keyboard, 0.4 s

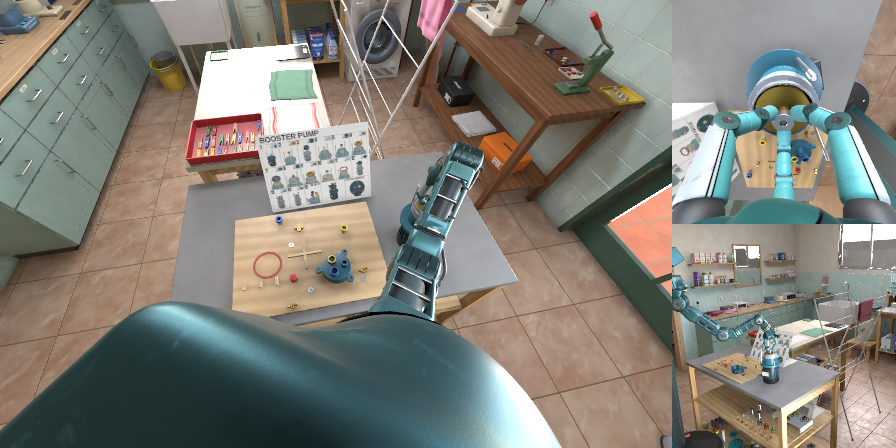R 293 619 481, 0 100 0, -32 0 -95, 19, tips 0 -17 152, 15 9 152, -17 10 152. Base. Head 34 57. Camera 866, 0 84 54, 100 0 0

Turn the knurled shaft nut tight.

> f1 q27 z2 thumb 0 -13 5 index 16 9 8 middle -15 8 8
